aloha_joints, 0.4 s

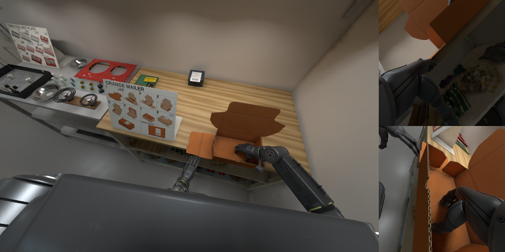R joints -5 44 -22 102 56 -51 -33, 388 -244 883, -5 -6 -100, 64 76 -7, 52, tips 13 7 105, 18 72 105, 3 71 105, -10 72 102, -23 74 92. L joints -8 21 -64 84 -80 -41 103, 300 8 800, 43 -15 -89, -84 29 -46, 81, tips 11 31 90, 18 -110 90, 4 -111 91, -11 -111 88, -26 -104 71. Torso joints 909. Base. Head 8 58. Camera 119 9 1565, 53 8 -85, 14 -99 0
[-0.140, 0.363, -1.113, 1.473, -1.397, -0.708, 1.803, 1.00, 0.011, 0.031, 0.090, 0.018, -0.110, 0.090, 0.004, -0.111, 0.091, -0.011, -0.111, 0.088, -0.026, -0.104, 0.071, -0.082, 0.771, -0.381, 1.781, 0.980, -0.887, -0.580, 0.65, 0.013, 0.007, 0.105, 0.018, 0.072, 0.105, 0.003, 0.071, 0.105, -0.010, 0.072, 0.102, -0.023, 0.074, 0.092, 0.909, 0.000, 0.000, 0.000, 0.143, 1.011]

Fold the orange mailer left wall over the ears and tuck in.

[-0.129, 0.357, -1.076, 1.534, -1.317, -0.681, 1.695, 1.00, 0.011, 0.032, 0.090, 0.018, -0.110, 0.090, 0.004, -0.111, 0.091, -0.011, -0.111, 0.088, -0.026, -0.105, 0.069, -0.074, 0.745, -0.401, 1.736, 0.972, -0.861, -0.608, 0.65, 0.013, 0.007, 0.105, 0.018, 0.072, 0.105, 0.003, 0.072, 0.105, -0.010, 0.072, 0.102, -0.023, 0.074, 0.092, 0.909, 0.000, 0.000, 0.000, 0.143, 1.011]
